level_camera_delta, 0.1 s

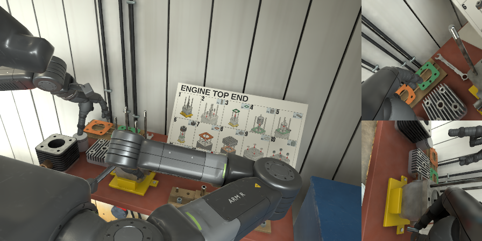R -93 519 566, 39 87 29, -62 1 79, 0, tips 15 34 125, 17 52 126, 6 45 63, -10 43 56, -22 42 51. L -251 460 718, 0 100 0, -45 0 -89, 96, tips 15 10 124, 24 -104 125, 6 -104 125, -10 -40 66, -22 -39 60. Base. Camera 633, 3 52 85, 100 -5 0

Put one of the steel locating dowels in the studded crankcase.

R481488504503484500500t502511497i500496498m500500500r500500500l500500500 L500500500t500500500i500500501m500500500r500500499l501500499 B500500500
